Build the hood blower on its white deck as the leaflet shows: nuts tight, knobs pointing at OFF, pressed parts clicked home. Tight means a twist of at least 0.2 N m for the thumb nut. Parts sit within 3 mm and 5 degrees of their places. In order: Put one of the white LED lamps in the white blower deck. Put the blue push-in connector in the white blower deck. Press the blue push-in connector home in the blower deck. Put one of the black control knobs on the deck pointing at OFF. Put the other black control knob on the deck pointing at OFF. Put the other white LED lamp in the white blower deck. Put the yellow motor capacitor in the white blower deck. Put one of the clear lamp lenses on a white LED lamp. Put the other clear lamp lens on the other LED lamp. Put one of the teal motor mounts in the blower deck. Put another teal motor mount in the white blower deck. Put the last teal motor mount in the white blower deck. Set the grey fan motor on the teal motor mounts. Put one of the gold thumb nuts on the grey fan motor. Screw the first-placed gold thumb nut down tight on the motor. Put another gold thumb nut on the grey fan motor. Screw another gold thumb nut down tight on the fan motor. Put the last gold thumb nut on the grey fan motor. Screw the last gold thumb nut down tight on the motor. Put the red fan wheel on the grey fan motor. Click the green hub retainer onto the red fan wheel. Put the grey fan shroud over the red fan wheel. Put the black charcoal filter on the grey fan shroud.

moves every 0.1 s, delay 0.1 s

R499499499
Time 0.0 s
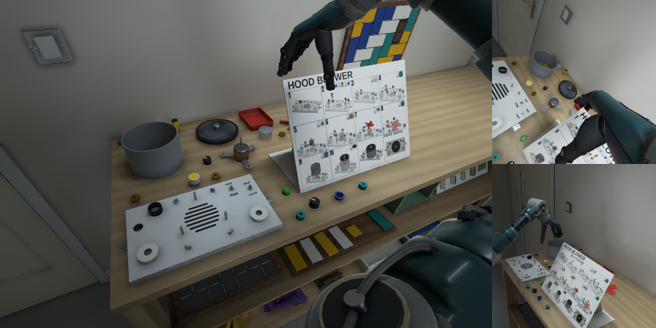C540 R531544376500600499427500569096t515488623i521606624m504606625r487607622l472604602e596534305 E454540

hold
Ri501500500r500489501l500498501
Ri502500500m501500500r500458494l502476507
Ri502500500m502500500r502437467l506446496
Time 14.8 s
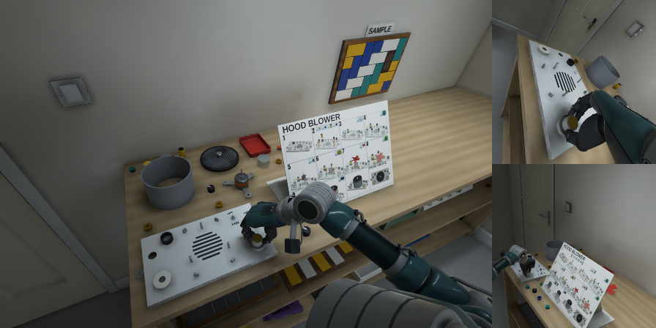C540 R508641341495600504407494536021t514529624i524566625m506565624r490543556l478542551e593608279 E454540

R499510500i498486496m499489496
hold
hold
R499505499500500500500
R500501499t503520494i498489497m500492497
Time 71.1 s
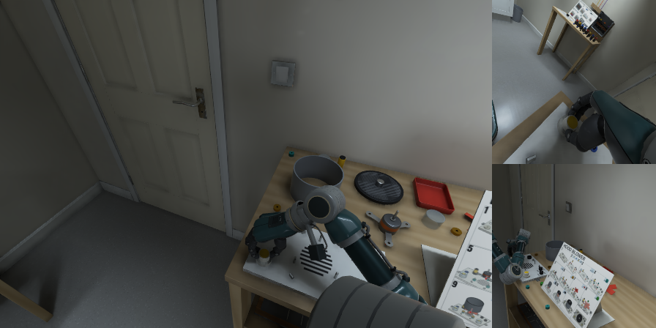C540 R512642331494600497401495513021t514529623i524566625m506565624r490543556l478542551e581622269 E454540

R499501499500500500500t503520494i499490498m499491498
R499501499t501507498i500496499m500497499
R499501499t500499500i499500500m500500499
Rt500499500i499501500m500501500
Rt500499500i500502500m500502500
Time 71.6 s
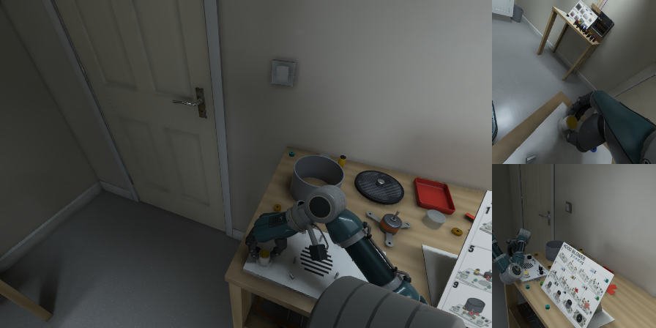C540 R512641330494600497401494513024t514527624i524567625m506566624r490543556l478542551e581622268 E454540

Rt500498500i500502500m500502500
Rt500497500i500503500m500503500
hold
Rt500497500i500501500m500502500r500499502l500499502
Rt501498500m500502501r501497504l500499503
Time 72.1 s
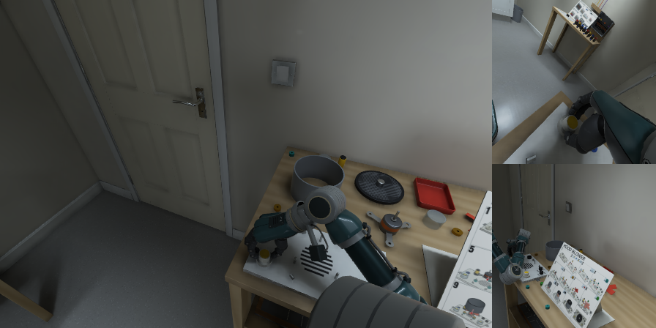C540 R512641330494600497401495513030t514524624i524571625m506569624r490543556l478542551e581622268 E454540

Ri500501500m500502501r500498506l501497504
Rt501499501m500502501r500500504l501499505
Rr500500503
Rr500500502l500500503
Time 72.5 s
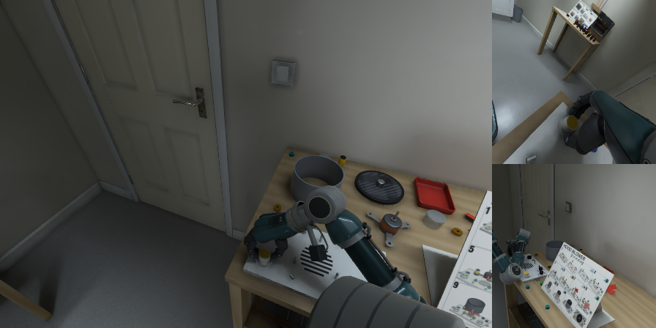C540 R512641330494600497401495513034t515522624i524571625m506571625r490541562l478539555e581622268 E454540

Rr500500502
R499497500r500500502l500500502
R501484502500501499500r500500502
R504471507500504499500l501500501
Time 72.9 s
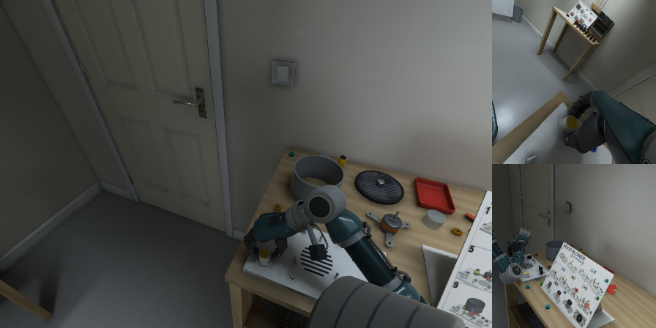C540 R512640330494600496401495513034t515522625i524572625m506572625r490541565l478539559e581622268 E454540

R512471521501509500500
R519478535501513500500
R524484544500516500500
R525487546500517500500
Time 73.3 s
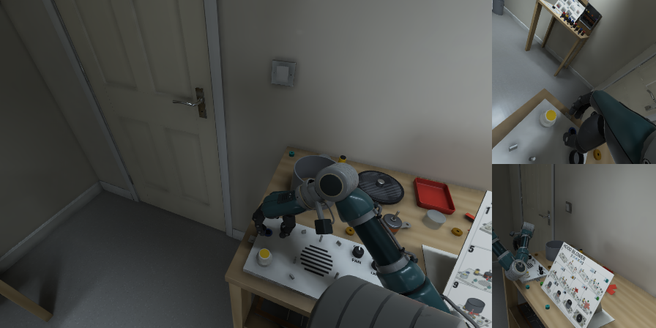C540 R518629342494600498404495527034t515522625i524572625m506572625r490541565l479539560e583619276 E454540

R525489546501518500500
R524489545501518499500
R524489544501519499500
R524490543501519499500
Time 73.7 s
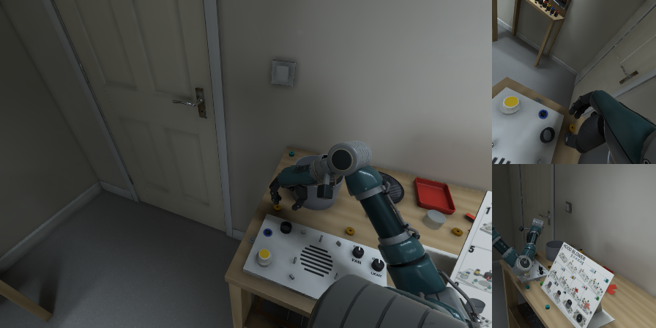C540 R529625361494600499414496551034t515522625i524572625m506572625r490541565l479539560e583616285 E454540

R524490543501519500500
R523490542501519500500
R523490541501519499500
R522490541501518499500
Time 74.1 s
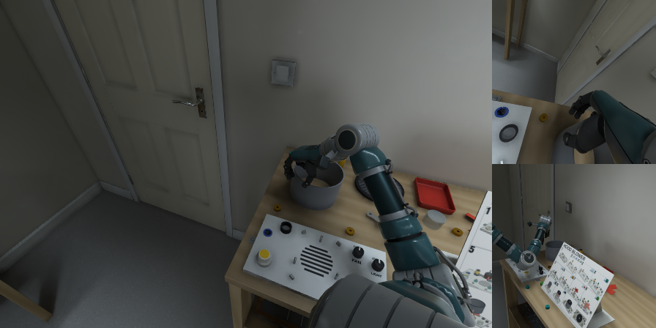C540 R539621380494600501432495573034t515522625i524572625m506572625r490541566l479539560e582612294 E454540

R522490542501518499500
R523490542501519499500
R525491541501519499500
R527493540501519499500
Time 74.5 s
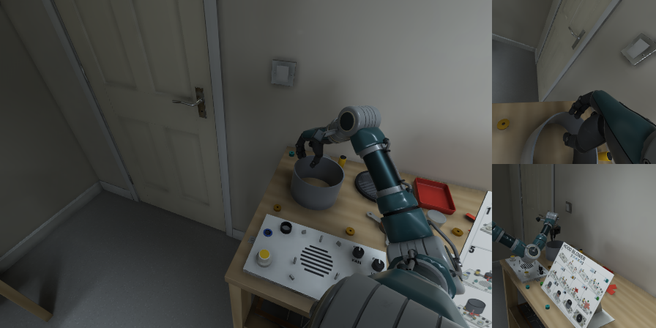C540 R549617399496600502454496589034t515522625i524572625m506572625r490541566l479539560e581605304 E454540

R531497538501519499500
R536501535501519499500
R541508530501518498500
R544513524501518498500
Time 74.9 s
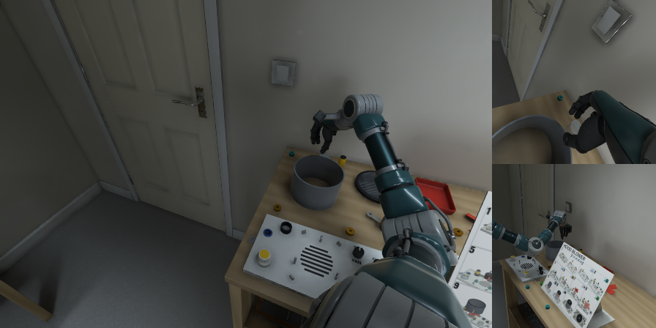C540 R563616415498600504480496598034t515522625i524572625m506572625r490541566l479539560e580597312 E454540

R544517517501517499500
R541518511501515499500
R535518506501512499500
R529516504500509499500
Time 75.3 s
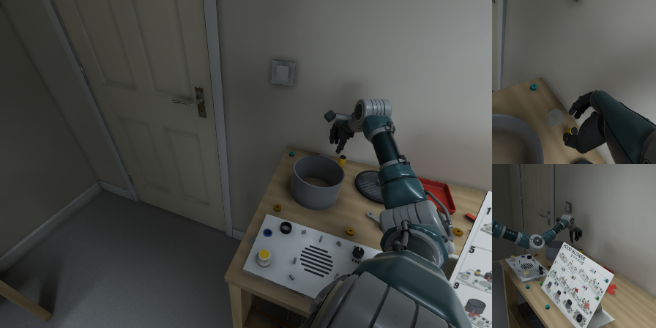C540 R581623423499600504503496600034t515522625i524572625m506572625r490541566l479539560e579594315 E454540

R522512502500507499500
R515507501500505499500
R507503499
hold
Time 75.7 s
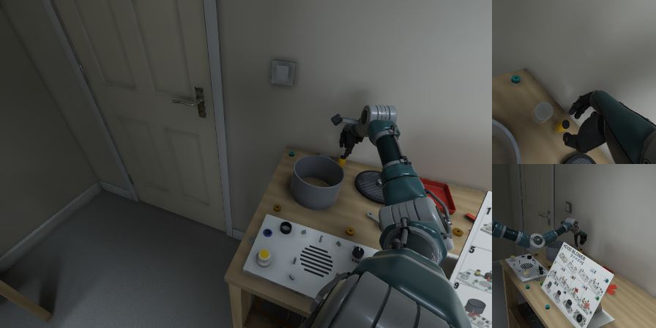C540 R590628424500600504513496599034t515522625i524572625m506572625r490541566l479539560e579593317 E454540

hold
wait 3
R500499497
hold
hold
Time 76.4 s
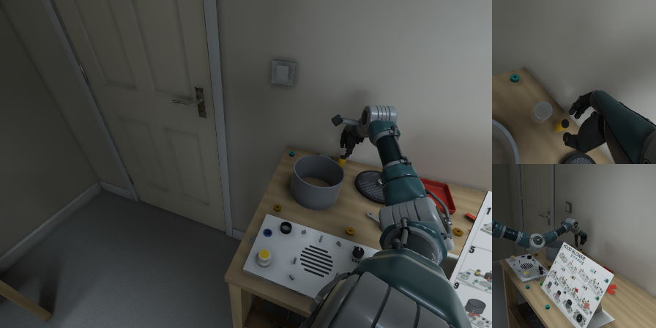C540 R590628424501600504513496599034t515522625i524572625m506572625r490541566l479539560e579593316 E454540

hold
R503509504
R506520510501500500500
R505525508
R502523502
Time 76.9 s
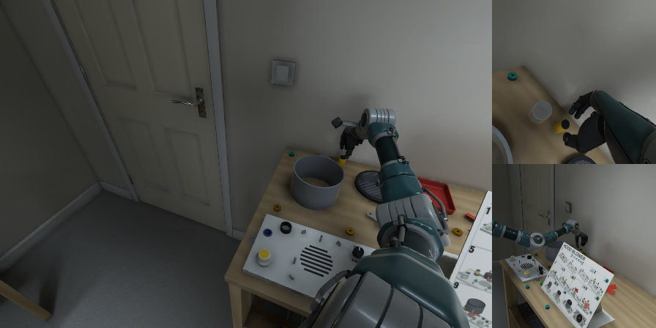C540 R592632427501600504513496599034t515522625i524572625m506572625r490541566l479539560e577592319 E454540

R500518498
R499512497
hold
hold
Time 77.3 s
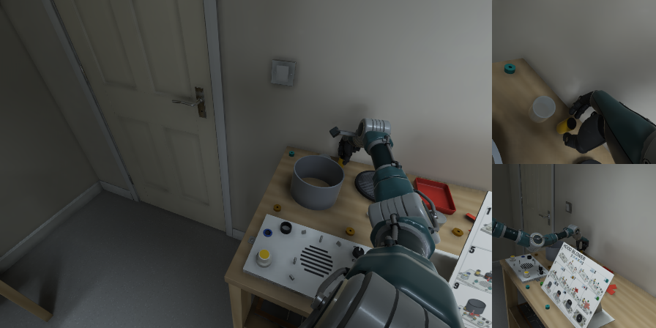C540 R592641427501600504513496599034t515522625i524572625m506572625r490541566l479539560e575594320 E454540

R500499497
Rt500507500i500495500m500495500
Rt500512500i500489500m500489500
Ri500489500m500489500
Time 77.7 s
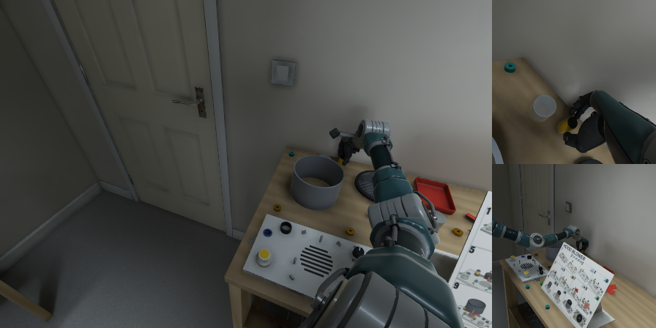C540 R592641427501600504513495599029t515525625i524569625m506569625r490541566l479539560e575594319 E454540

Rt500505499i500498500m500498500
Rt501509497i499498499m500499499r500500498l500500498
Rt502514495i499496498m500497497r500500497
Ri499493498m500495497l501500497
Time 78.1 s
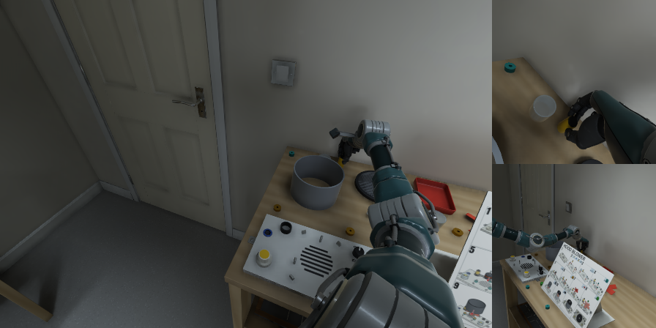C540 R592641427501600504513495599018t515531624i524566626m506564625r490541564l479539559e575594319 E454540

Rt501513496i499490497m500493497r500500497
Rr500500497l501501497
hold
Rr500500497l500500498
